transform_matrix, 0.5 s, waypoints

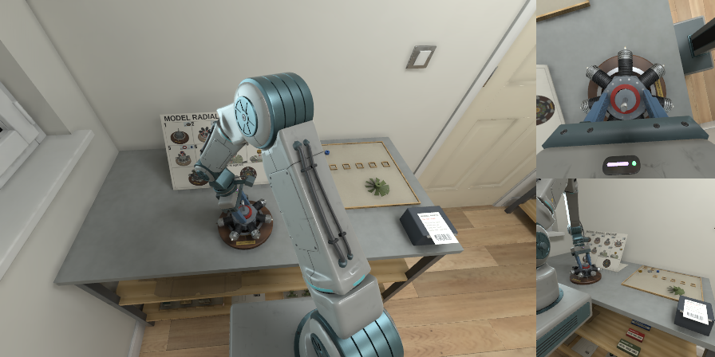R 470 184 90, -6 -34 -94, -99 17 0, 62. Base. Head -5 48. Camera 2 143 767, 67 -6 -74, -9 -100 0
matrix: -0.159 -0.986 -0.055 0.470 -0.925 0.168 -0.340 0.184 0.345 -0.003 -0.939 0.090; gripper: 0.062
base: 0.000 0.000 0.000
head: -0.086 0.837

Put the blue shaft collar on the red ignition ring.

matrix: -0.159 -0.986 -0.055 0.472 -0.924 0.168 -0.344 0.184 0.348 -0.004 -0.937 0.130
